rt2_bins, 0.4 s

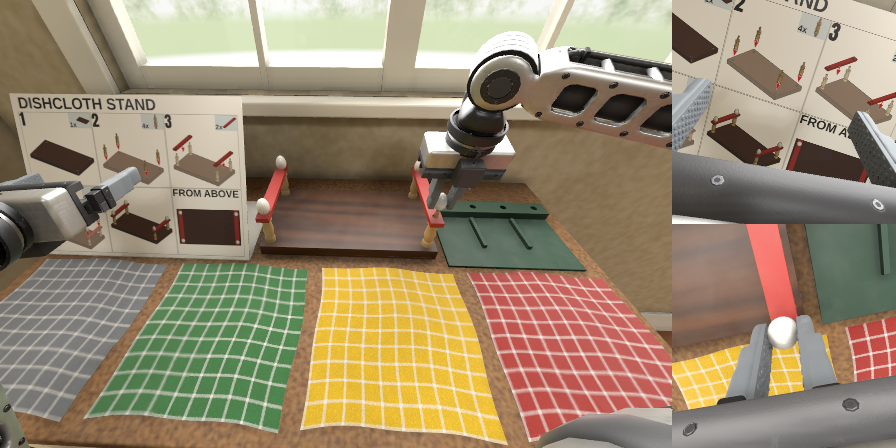R 407 -309 135, 19 -8 -98, -36 -93 0, 21. L 507 202 217, 96 -17 -21, -18 -98 0, 110. Base. Head -18 42. Camera 119 -26 407, 71 -23 -67, -31 -95 0

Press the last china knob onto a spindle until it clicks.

0 127 128 122 128 128 128 255 128 128 128 128 128 128 0 128 128 128 128 128
